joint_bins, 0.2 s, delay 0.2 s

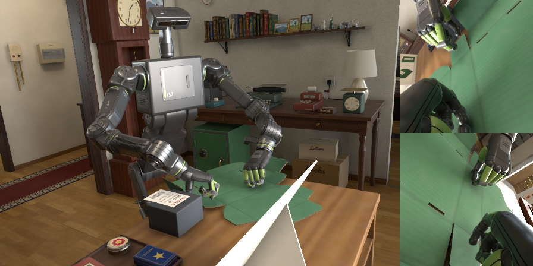R joints 49 38 -51 67 93 -60 -75, 569 -205 11, 21 5 -98, 17 98 9, 26, tips 16 19 106, 17 75 108, 7 43 74, -10 40 66, -21 40 59. L joints 50 16 -56 64 76 -50 -58, 575 6 -3, 23 -10 -97, -17 97 -15, 0, tips 16 -40 102, 20 -50 104, 6 -45 63, -10 -43 56, -22 -42 51. Torso joints 420. Base. Camera 1386 -717 490, -82 52 -25, 55 83 -7

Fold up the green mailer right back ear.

128 127 127 130 126 129 132 67 128 128 128 128 128 128 128 128 128 128 128 128 128 128 128 128 128 128 128 128 128 128 0 128 127 128 128 128 128 128 128 128 128 128 128 128 128 128 128 128 128 128
